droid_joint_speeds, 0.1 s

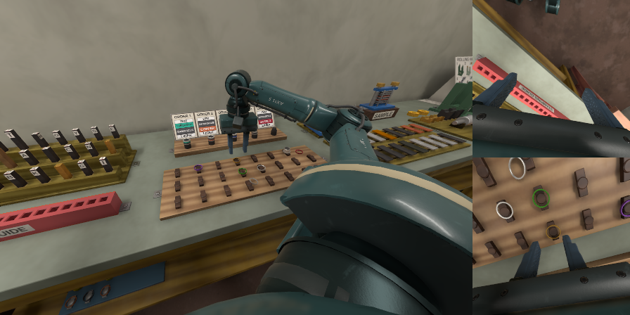R joints 83 78 -65 106 -87 107 -116, 396 -410 45, 1 0 -100, 58 81 0, 38. L joints 142 37 -116 91 129 -98 47, 427 196 207, 0 0 -100, 0 100 0, 110. Torso joints 334. Base. Head -48 35. Camera 89 -65 333, 55 -60 -57, -74 -67 0

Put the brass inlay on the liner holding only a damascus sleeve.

[-0.02, -0.01, -0.01, 0.04, 0.00, -0.02, 0.05, 0.65, 0.00, 0.01, 0.00, 0.00, 0.00, 0.00, 0.00, 0.00, 0.000, 0.000, 0.000, 0.00, 0.00, 0.00]
